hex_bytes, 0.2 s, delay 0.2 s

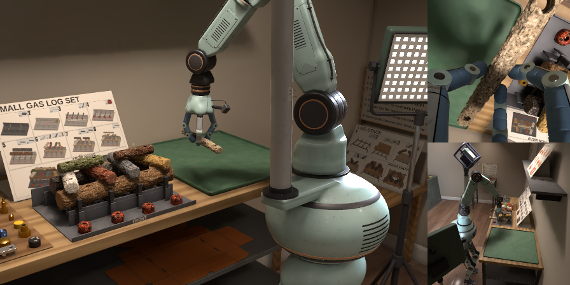R -33 473 1541, -1 100 2, -85 1 -53, 27, tips 0 -25 146, 16 12 144, -16 12 145. Base. Camera 636, 1 30 95, 100 -3 0

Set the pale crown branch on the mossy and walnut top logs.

71DA4276F8067DB455E95800800800800800800800800800800800800
